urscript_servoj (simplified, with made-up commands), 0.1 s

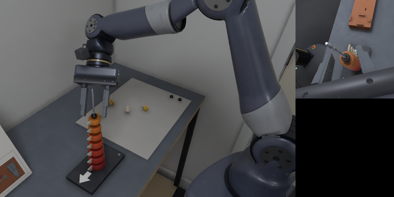R joints -26 40 73 36 89 57, 401 311 228, -53 39 -75, 62 79 -2, 44. Torso joints 466. Base. Camera -69 516 661, 62 -51 -60, -58 -81 8
servoj([-0.4519, 0.6962, 1.2745, 0.6250, 1.5535, 0.9885])
rq_move(153)
set_torso([0.466])
set_base([0.000, 0.000, 0.0000])

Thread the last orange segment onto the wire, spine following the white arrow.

servoj([-0.4474, 0.6994, 1.2683, 0.6234, 1.5582, 0.9867])
set_base([0.000, 0.000, 0.0002])
